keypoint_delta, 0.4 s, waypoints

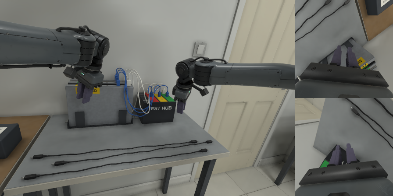R 188 269 619, 12 96 26, -46 29 -84, 20. L -223 208 504, -30 94 18, -83 -35 42, 20. Base. Camera 405, 3 35 94, 100 -10 0

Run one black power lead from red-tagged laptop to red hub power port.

R505549467546492483571488474 L456577465476494463460489440 B500500500
